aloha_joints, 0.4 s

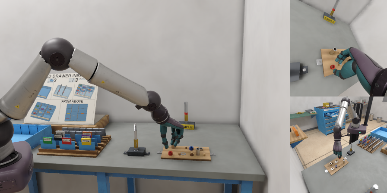R joints 27 46 24 80 7 25 -39, 686 -55 57, 0 0 -100, 95 33 0, 25, tips 15 27 125, 24 67 125, 6 67 126, -10 40 66, -21 39 59. Torso joints 651. Base. Camera 247 -913 473, 36 91 -21, 93 -37 -4
[0.467, 0.801, 0.415, 1.399, 0.114, 0.432, -0.675, 0.26, 0.015, 0.027, 0.125, 0.024, 0.067, 0.125, 0.006, 0.067, 0.126, -0.010, 0.040, 0.066, -0.021, 0.039, 0.059, 0.651, 0.000, 0.000, 0.000]

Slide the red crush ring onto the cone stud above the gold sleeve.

[0.469, 0.839, 0.421, 1.415, 0.110, 0.376, -0.692, 0.26, 0.015, 0.027, 0.125, 0.024, 0.066, 0.126, 0.006, 0.067, 0.126, -0.010, 0.040, 0.066, -0.021, 0.040, 0.060, 0.651, 0.000, 0.000, 0.000]
